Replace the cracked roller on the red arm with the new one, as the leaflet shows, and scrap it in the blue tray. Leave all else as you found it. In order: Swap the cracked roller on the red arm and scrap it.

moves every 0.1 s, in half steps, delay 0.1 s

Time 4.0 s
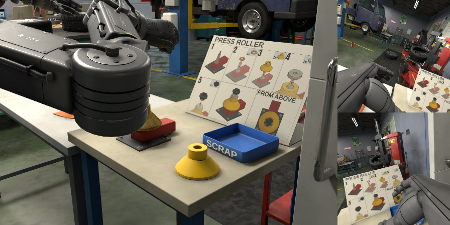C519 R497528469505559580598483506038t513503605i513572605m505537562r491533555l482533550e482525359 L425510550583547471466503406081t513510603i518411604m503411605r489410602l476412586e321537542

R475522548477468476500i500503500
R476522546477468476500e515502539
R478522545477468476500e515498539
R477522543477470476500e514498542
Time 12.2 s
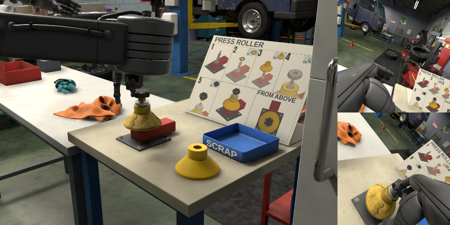C519 R473565489500600501555499584038t513503605i516570606m505537562r492534556l483533550e491517399 L424510550583547471466503406081t513510603i518411604m503411605r489410602l476412586e320537542

R528504551498532501500i497507499e493460571
R492502569498532501500i497513500e487456594
R459500570499530498500i499516500e477452606
R427498555500528500500i501510499e471446599
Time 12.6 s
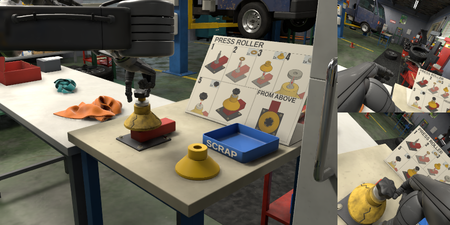C519 R481566493500600500571500570037t512504605i510571605m505537562r492534556l483533550e490511406 L426510549583548471465503406081t513510603i518411604m503411605r489410602l476412586e321537542

R420496522499528498500i503497501e471442577
R438496479499530498500i503492502e479448544
R470496450500530500500i502489502e487450515
R509498442500530500500i500491501e496454493
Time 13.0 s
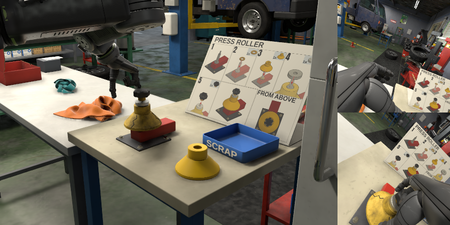C519 R469566501500600500582500557043t513504605i513583604m505537562r492534556l483533550e486501422 L424510551583547471466502406081t513510603i518411604m503411605r489410602l476412586e320538542

R538500450498532501500i497493501e496458491
R553500480498532501500i497500500e491466504
R554502513498532501500i497505500e482470527
R538504548498532501500i498509499e465472560
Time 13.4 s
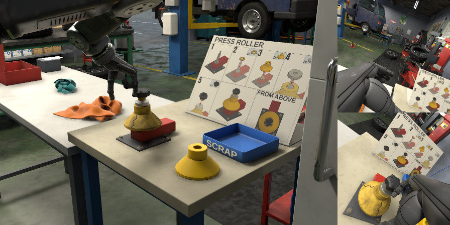C519 R472565492500600501592500540035t512504605i513566606m505537562r492534556l483533550e485494420 L424510550583547471466503406081t513510603i518411604m503411605r489410602l476412586e321537542

R514502573498532501500i500513499e447472587
R480500581500528500500i501512499e433470598
R450496570500528500500i503501500e426466593
R435494530500528500500i504494502e434466569
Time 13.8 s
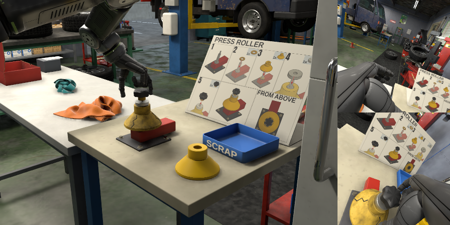C519 R477566501499600500598501520044t512504605i509584603m505537562r492534556l483533550e477488432 L426510550583548471466503406081t513510603i518411604m503411605r489410602l476412586e321537542

R439494490502528499500i503489503e452472542
R464496455502530499500i501487502e474474515
R492498439500530500500i499489501e494480496
R525500447498532501500i497496500e507492487
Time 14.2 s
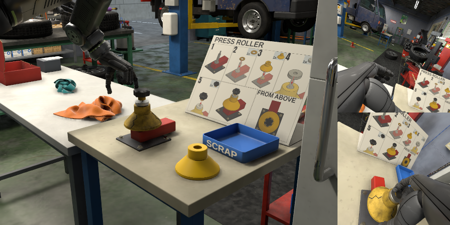C519 R467565504500600500600500503039t513504605i517575606m505537562r492534556l483533550e468482441 L424510551583547471466502406081t513510603i518411604m503411605r489410602l476412586e320537542

R549502469498532501500i497502500e511506490
R565502505499532503500i497506500e505522506
R567502536499530503500i497512500e494528523
R551502539501520502500i499514500
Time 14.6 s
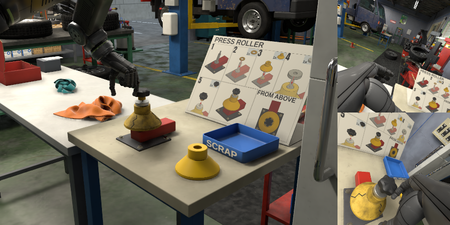C519 R473565497500600500599500483033t512504605i512563605m505537562r492534556l483533550e469482439 L424510550583547471465503406081t513510603i518411604m503411605r489410602l476412586e321537542

Ri501506499
Ri502502500
Ri502499500
Ri501497500
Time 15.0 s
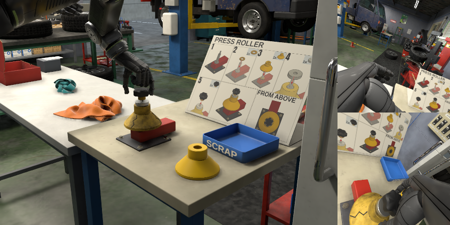C519 R480565503499600500597500475041t513504605i511578605m505537562r492534556l483533550e468485442 L425510551583547471466502406081t513510603i518411604m503411605r489410602l476412586e321537542

Ri501496500
Ri500496500
R504500498t500504500i500499501
R511500495t500510500e496496502
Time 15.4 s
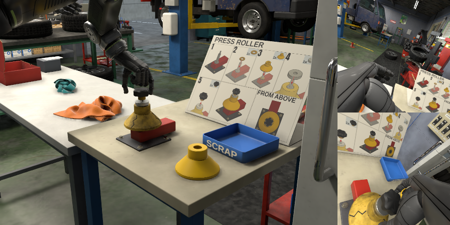C519 R479565502500600500597500475040t513504605i513577605m505537562r492534556l483533550e468485442 L425510550583547471466503406081t513510603i518411604m503411605r489410602l476412586e321537542

R514500493t500510500e496492500
R512498492t500509500i500501500e496496502
Rt500504500e501502502
Rt500500499i500496500m500500499r500500499l500500499
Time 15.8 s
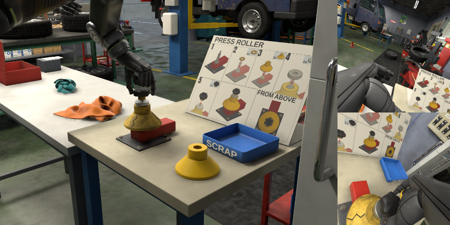C519 R481565502500600500597500475030t513514605i512577606m505537562r492534556l483533550e468483442 L425510550583547471466503406081t513510603i518411604m503411605r489410602l476412586e320537542

Rt501507499i501489501m500500497r500500498l500500498
Rt501514498i501482500r500500497
R501498497500478500500t501514498m500500497l501500498
R501498497500438500500t501517497i501486498m500500497r500500498l501500498
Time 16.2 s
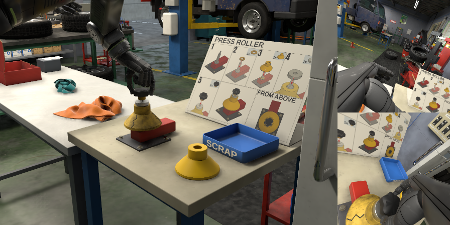C519 R481565502500600500597500475025t513515604i513569606m505537560r492534554l482533549e468483442 L425510550583547471466503406081t513510603i518411604m503411605r489410602l476412586e320537542

R500498496500404500500t501517496r500500498e543488438
R500498496500386500500t501518496i502486497m500500497r500500498l500500498e571518409
R501496497502380499500r500500498l500500498
R501496497503378501500m500500498r500500498l500500498
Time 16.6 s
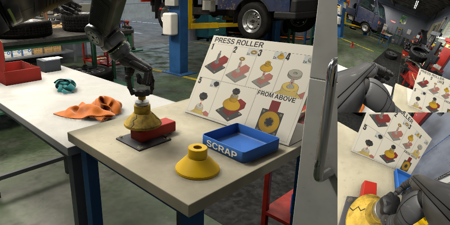C519 R481565501500600499597501523024t513516604i513568606m505537557r492533551l483533546e475482432 L424510550583547471465503406081t513510603i518411604m503411605r489410602l476412586e321537542

R499496498503378501500t501517496i501486498m500500498r500500498
R499496498503378501500e538522420
R499496498503382501500e529522436
R501496497503392501500t503517496m500501499r499501499l500501499
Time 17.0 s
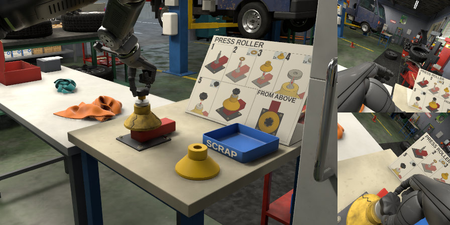C519 R481565501500600498556501583024t512516604i513568605m505537554r492533549l483533544e484486417 L425510550583547471465503406081t513510603i518411604m503411605r489410602l476412586e320537542

R500494500504398500500e525558461
R501494502504400500500e530604462
R500494500504398503500
R499496498502392504500
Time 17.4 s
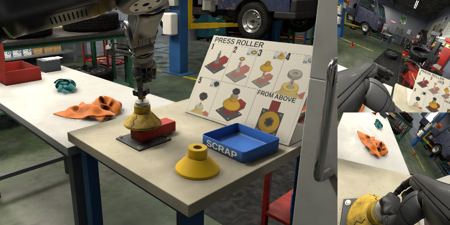C519 R481565501501600498494502600025t512515604i513568605m505538553r491534548l482534544e489495409 L425510550583547471466503406081t513510603i518411604m503411605r489410602l476412586e320537542

R497496499502386504500r500501499l500501499
R496496500504410503500
R496496500504448503500
R495498498
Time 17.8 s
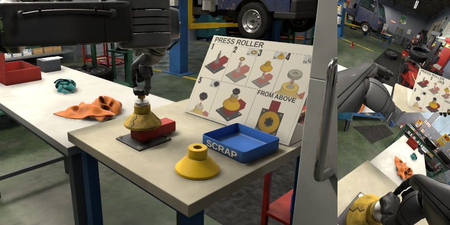C519 R482564501501600499435501576025t513515604i513568605m505538553r492535547l482535543e489511413 L425510550583547471466503406081t513510603i518411604m503411605r489410602l476412586e320537542

hold
hold
R496494500
R496488500
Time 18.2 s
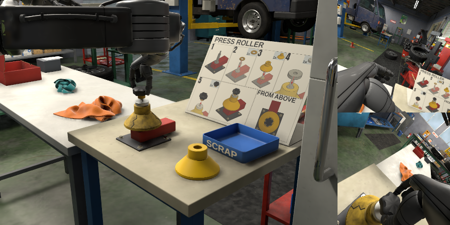C519 R482564501500600500429500570025t513515604i513568605m505538553r492535547l482535543e489512414 L425510550583547471466503406081t513510603i518411604m503411605r489410602l476412586e320537542

R494476501498502501500
R490468503498506501500e501480502
R474472511500514500500e499478503
R454486521500522500500e497478508
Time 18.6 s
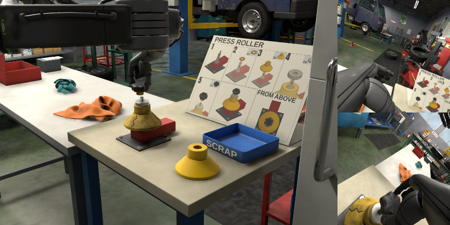C519 R481561502500600500429500571024t513516604i513568605m505538553r492535547l482535543e489510414 L425510550583547471466503406081t513510603i518411604m503411605r489410602l476412586e320537542

R433510531500532500500e495482516
R421528539500538500500e490480530
R416546542501542502500e487482536
R418558541503544501500
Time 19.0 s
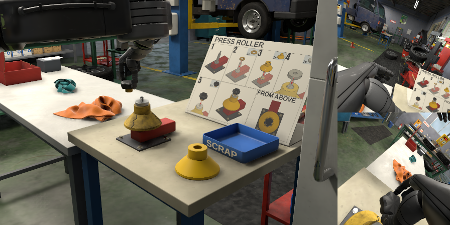C519 R471562507500600499443501582024t513516604i513568605m505538553r492535547l482535543e488506417 L425510550583547471466503406081t513510603i518411604m503411605r489410602l476412586e320537542

R424570536503544501500
R430576530502544499500
R439584526502544499500e471514562
R448590522502542499500e477560547 Le498500501
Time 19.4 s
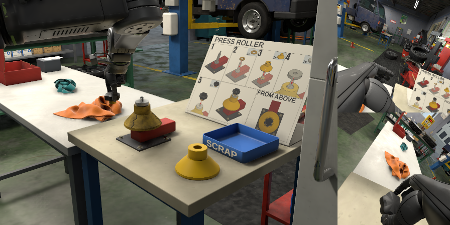C519 R458574515500600499468501595024t513516604i513568605m505538553r492535547l482535543e484502426 L425510550583547471466503406081t513510603i518411604m503411605r489410602l476412586e320537542

R462590517503540501500e484586530
R474582511503536501500
R487564504502526499500
R494550501502516499500
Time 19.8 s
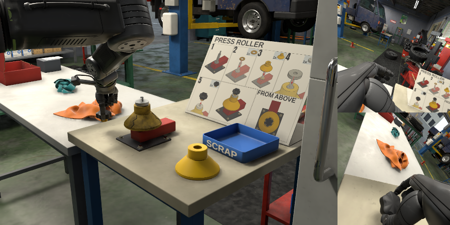C519 R450590518499600499491501600024t513516604i513568605m505538553r492535547l482535543e480514433 L425510550583547471466503406081t513510603i518411604m503411605r489410602l476412586e320537542

R497532499
R499518498
hold
hold
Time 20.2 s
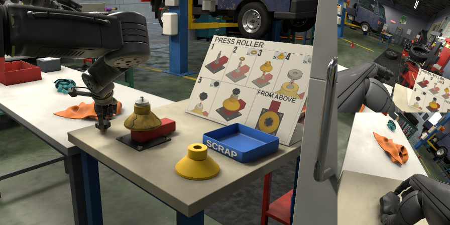C519 R449597519499600500498500600024t513516604i513568605m505538553r492535547l482535543e479520434 L425510550583547471466503406081t513510603i518411604m503411605r489410602l476412586e320537542

hold
Rt500512498i500489499r500501500
R498500496t500504500i500496500
Rt500499500i500501500r500499500
R498498496t500499500r500499500
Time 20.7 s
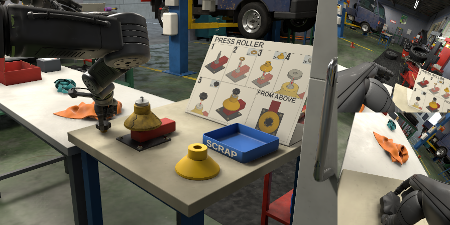C519 R449597519500600500498500600025t513516604i513569605m505538553r492536547l482535543e479521434 L425510550583547471466503406081t513510603i518411604m503411605r489410602l476412586e320537542

R501492497t500499500i500502500
R501486497t500498500i500502500
R499474498t500493500i500505500m500500501r500500501l500500501
R498462496502502499500t500492500m500499505r500500503l500499503
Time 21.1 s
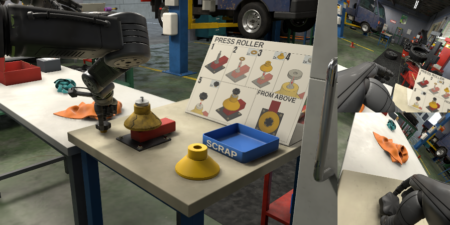C519 R449596519500600500498500600028t513514604i513571605m505538553r492535547l482535543e479520434 L425510550583547471466503406081t513510603i518411604m503411605r489410602l476412586e320537542

R501446493511506499500t500493500i500501500m500500505r500499503
R508434489524510499500m500500505r500499505l500499504
R516424483533512499500m500500505
R527420478538514501500m500499504r500500503l500500503e534510425
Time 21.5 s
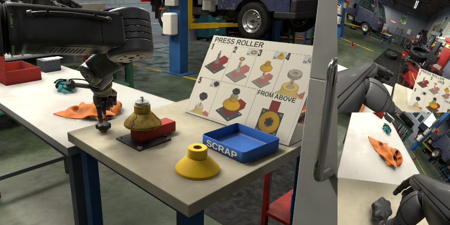C519 R450588519500600506502494600037t513506604i513574605m505537558r492534551l482534546e482518430 L425510551583547471466503406081t513510603i518411604m503411605r489410602l476412586e320537542

R545416469537518502500r500500502e534504416
R559412461530522503500
R575416453513524504500r500500501l501499501
R585424451497522508500r500500501
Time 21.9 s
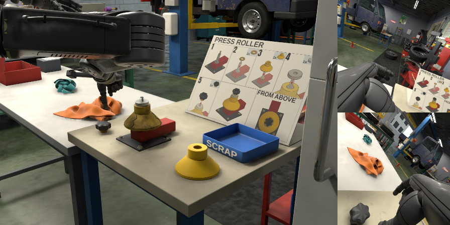C519 R457573515502596527512472595038t513505604i513574605m505536562r492533554l482533549e488518415 L425510550583547471465503406081t513510603i518411604m503411605r489410602l476412586e320537542

R589440453479522508500
R585456455468520507500e504410476
R577474461462518505500
R564490468464514504500
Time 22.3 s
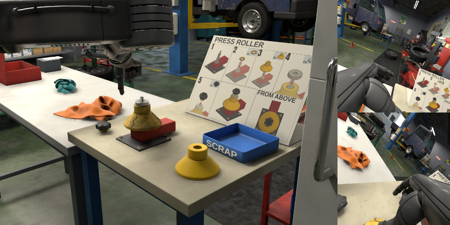C519 R472562506501598520526481595038t513505604i513574605m505536562r492533555l482533550e491507406 L425510550583547471466503406081t513510603i518411604m503411605r489410602l476412586e320537542

R543518479472510503500
R522542487480506501500
R509554491
R502550495
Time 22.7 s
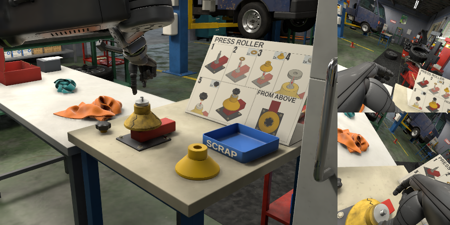C519 R481564502499600502533499594038t513505604i513574605m505536562r492533555l482533550e490501407 L425510550583547471466503406081t513510603i518411604m503411605r489410602l476412586e320537542

R498538496
R498526496
R501514497
hold
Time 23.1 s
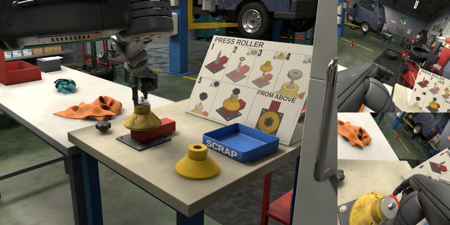C519 R481571501500600500533500594038t513505604i513574605m505536562r492533555l482533550e490505409 L425510550583547471466503406081t513510603i518411604m503411605r489410602l476412586e320537542

hold
hold
R499500498t500503500i500498500
Rt500509500i500492500
Rt500512500i500489500
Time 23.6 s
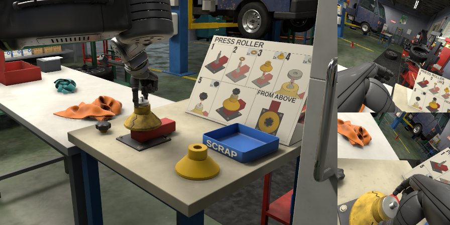C519 R482572501500600500533500594035t513506604i513573605m505536562r492533555l482533550e490506409 L425510550583547471466503406081t513510603i518411604m503411605r489410602l476412586e320537542

R498500496t500511500i500489500
Rt500503500i500497500
Rt500506499i501493499m500500498r500501498l500501499
Rt500511498i501488498m500500497r500500497l500500498
hold
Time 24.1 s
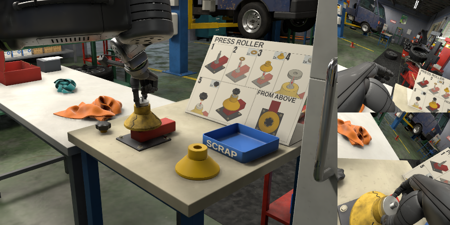C519 R481573501500600500533500594022t513516604i513564606m505536561r492534554l482533549e490506409 L425510550583547471466503406081t513510603i518411604m503411605r489410602l476412586e320537542

R501494497t501513498i501486497m500500497r500500498l501500498
R501488497r500500498l501501498
R501478497m500500497r500500498
R498470496r500500498l500500498e499478498
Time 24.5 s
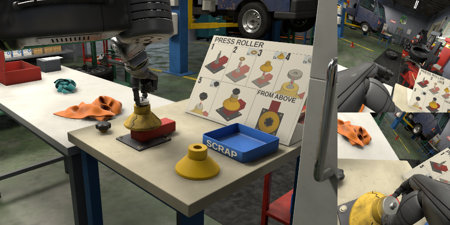C519 R482572502500600500533500594021t513516605i513563605m505536558r492534551l483533546e490506409 L425510550583547471466503406081t513510603i518411604m503411605r489410602l476412586e320537542

R498462496
R500458496m500500498r500500498l500500498
R508460485500502500500
R518468473
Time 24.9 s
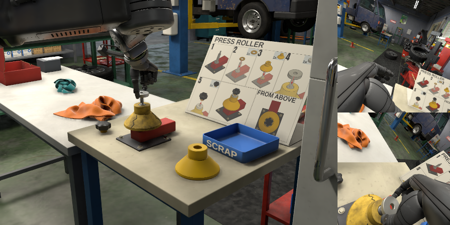C519 R482565501500600500534500594021t513516605i513563605m505536555r492533549l482533544e490502408 L425510550583547471466503406081t513510603i518411604m503411605r489410602l476412586e320537542

R532488453500504500500t500513497m500501498r499501499l500501499
R544512436500506500500
R552540425500508500500e507518434
R553562422500508500500e505530435
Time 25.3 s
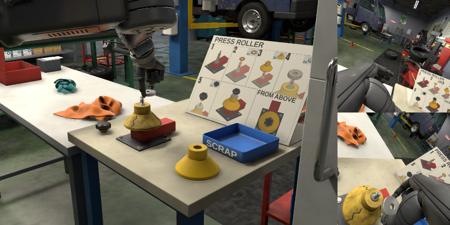C519 R488564493500600500536500593021t513516604i513563605m505537553r491534548l482534543e491501400 L425510550583547471465503406081t513510603i518411604m503411605r489410602l476412586e320537542

R549580428500508500500r500501499l500501499e504540445
R544592436500508500500e502546454
R534600447500508500500e499550471
R525600461500506500500e498554487
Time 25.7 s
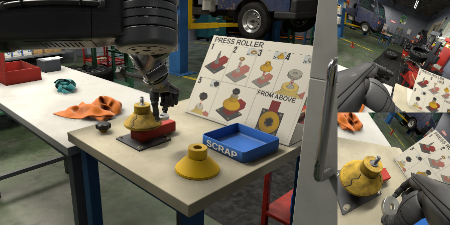C519 R497579481500600500541500591021t513516604i513563605m505537553r491535547l482535543e492507389 L425510550583547471466503406081t513510603i518411604m503411605r489410602l476412586e320537542

R516592474499506498500e497554499
R510580484499506498500e497546508
R504562489
R499544494500502500500
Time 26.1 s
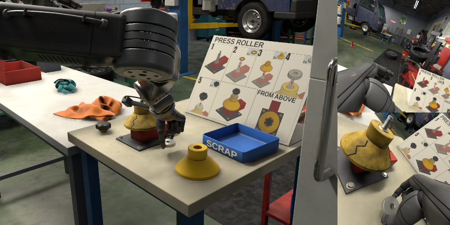C519 R500596476500600500544500590021t513516604i513563605m505537553r491535547l482535543e491516388 L425510550583547471466503406081t513510603i518411604m503411605r489410602l476412586e320537542

R498528496
R499514498
hold
hold
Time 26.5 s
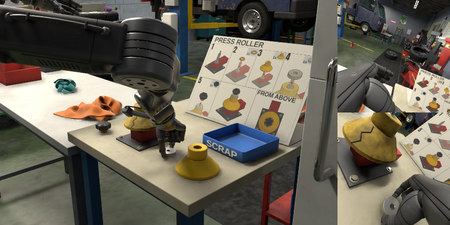C519 R500600476500600500545500589021t513516604i512562605m505537553r491535547l482535543e491520389 L425510550583547471466503406081t513510603i518411604m503411605r489410602l476412586e320537542

R499502498
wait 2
R499504498t501507499i501494499
Rt500501500i500500501
Rt500499500i500501500
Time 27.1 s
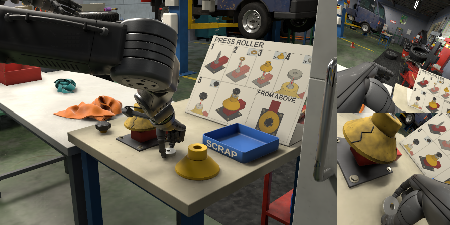C519 R500600476500600500545500589022t513515604i513562605m505537553r491535547l482535543e491520389 L425510550583547471466503406081t513510603i518411604m503411605r489410602l476412586e320537542

R499502498t500499500i500502500
R499498498t500499500i500503500
R499490498500500500500t500498500i500504500
R499474498t500491500i500511500m500499503r500499503l500499503
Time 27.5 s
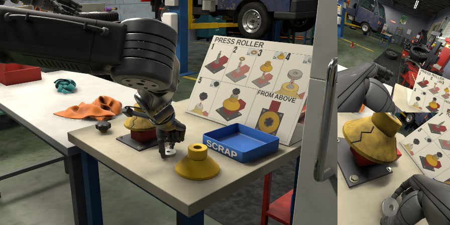C519 R500600476500600500545500589025t513513604i512564605m505537553r491535547l482535543e491520389 L425510550583547471466503406081t513510603i518411604m503411605r489410602l476412586e320537542

R497456499503502501500t500487500i500514500m500499506
R493432504508504503500t500490500m500499507r500499506l501498505
R488412508513508504500i500505500m500500505l500500503
R482398518517510507500m500500504l500500502e501462479
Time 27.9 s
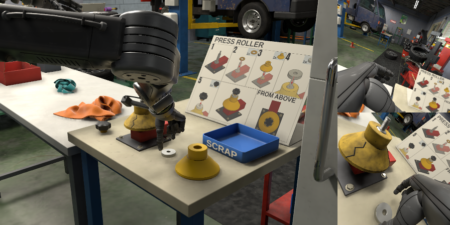C519 R499592477499600503546498589043t512501605i512578605m505536559r492534552l482534547e491517387 L425510550583547471466503406081t513510603i518411604m503411605r489410602l476412586e320537542

R473390531520510508500r500500502l500500501e502458495
R464392545520510508500r500500502l500500501e501466511
R456398555520512508500e503476523
R451408563520512508500l500500501e503482537
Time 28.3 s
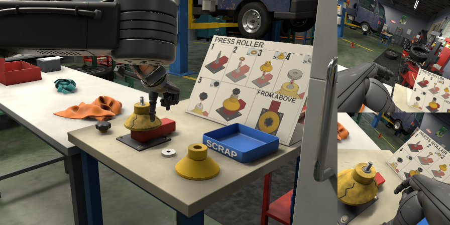C519 R494572484495599515552490585044t513500604i512578605m505536562r492534555l482534549e491511384 L425510550583547471466503406081t513510603i518411604m503411605r489410602l476412586e320537542

R448420566520510508500
R447440564517508507500l501499501
R452462560516508505500
R465498542511506504500
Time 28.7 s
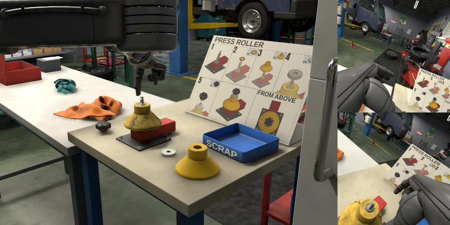C519 R485559496492596526558483580044t513500604i512578605m505536562r492534555l482533550e492508391 L425510550583547471466503406081t513510603i518411604m503411605r489410602l476412586e320537542

R479532524508504503500
R491558509
R496574502e496546511
R498570496e496540509
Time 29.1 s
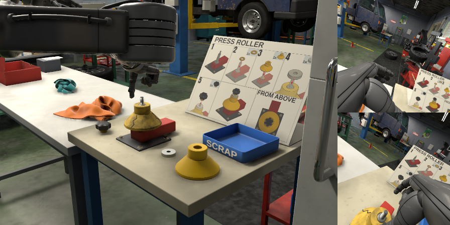C519 R482565501491595530561481577044t513500605i512578605m505536562r492534556l482533550e491513397 L425510550583547471466503406081t513510603i518411604m503411605r489410602l476412586e320537542

R498560496e496532506
R498542496
R498528496
R499514498
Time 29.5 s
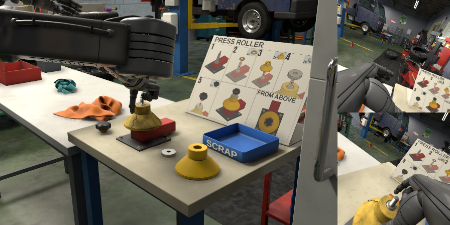C519 R482575501491595530560481577044t513500605i512578605m505536562r492534556l482533550e491520398 L425510550583547471466503406081t513510603i518411604m503411605r489410602l476412586e320537542

R499506498
hold
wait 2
R499500498t500505500i500494500
R499502498t500511500i500488500
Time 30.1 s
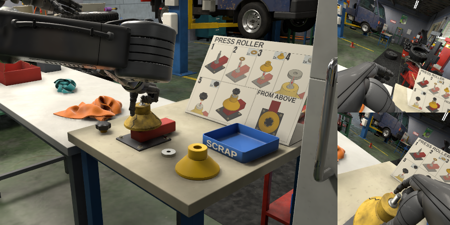C519 R482577501491595530560481577044t513500605i512578605m505536562r492534556l482533550e491521398 L425510550583547471466503406081t513510603i518411604m503411605r489410602l476412586e320537542

Rt500511500i500488500
Rt500510500i500488500
Rt500508500i500501500
Rt500501500i501495500
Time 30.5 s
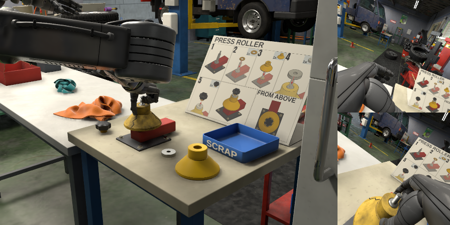C519 R482577501491595530560481577028t513511605i512568605m505536562r492534556l482533550e491521399 L425510550583547471466503406081t513510603i518411604m503411605r489410602l476412586e320537542

Rt501509499i502486498m500500498r500500498l500500498
R501498497t502517497i503476495m500500497
R498492496t501519497i502477495r500500497
R498482496t501522495i502475494m500500497l501500498
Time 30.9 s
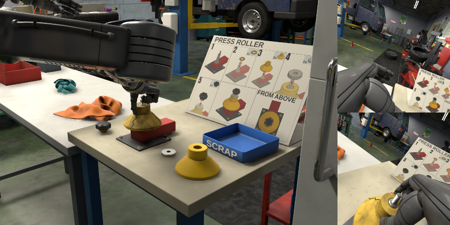C519 R482577501491595530561481577027t513512605i513566605m505536560r492534554l482533548e491521399 L425510550583547471466503406081t513510603i518411604m503411605r489410602l476412586e320537542

R498464496r500500498
R498446496m500500497r500500498l501500498
R500428496r500500498l500500498
R498414496e504446496
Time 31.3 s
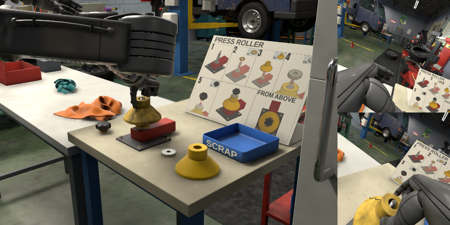C519 R482571501491595530561481577026t513512604i512566605m505536557r492533551l483533546e491519398 L425510550583547471466503406081t513510603i518411604m503411605r489410602l476412586e320537542

R500408496m500500497r500500498l500500498e504440496
R500408496
R508420494500502500500
R521434492500504500500t502524495m500501499r500501499l500501499
